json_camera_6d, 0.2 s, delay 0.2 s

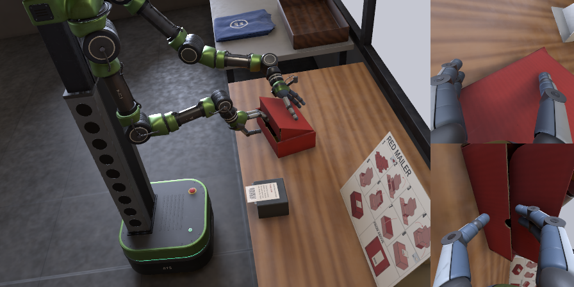R 196 -78 1777, 89 14 44, 38 -77 -51, 47, tips 0 -31 146, 12 30 146, -12 35 147. L 353 -142 1781, 64 75 16, -32 44 -84, 126, tips 0 75 146, 12 -74 146, -12 -74 147. Base. Camera 1235, -15 -73 -67
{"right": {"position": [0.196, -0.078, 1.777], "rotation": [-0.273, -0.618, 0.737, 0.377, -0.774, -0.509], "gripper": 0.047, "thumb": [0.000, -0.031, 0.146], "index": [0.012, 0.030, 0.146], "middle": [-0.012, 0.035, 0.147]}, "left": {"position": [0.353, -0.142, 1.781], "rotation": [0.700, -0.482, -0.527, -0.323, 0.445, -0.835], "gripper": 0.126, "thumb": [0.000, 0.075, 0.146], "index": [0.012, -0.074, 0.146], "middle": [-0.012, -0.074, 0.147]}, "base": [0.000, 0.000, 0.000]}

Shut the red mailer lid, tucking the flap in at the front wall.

{"right": {"position": [0.195, -0.079, 1.778], "rotation": [-0.265, -0.621, 0.738, 0.379, -0.771, -0.512], "gripper": 0.051, "thumb": [0.000, -0.031, 0.146], "index": [0.012, 0.030, 0.146], "middle": [-0.012, 0.042, 0.147]}, "left": {"position": [0.355, -0.142, 1.785], "rotation": [0.664, -0.456, -0.592, -0.368, 0.490, -0.790], "gripper": 0.117, "thumb": [0.000, 0.069, 0.147], "index": [0.012, -0.074, 0.146], "middle": [-0.012, -0.074, 0.147]}, "base": [0.000, 0.000, 0.000]}
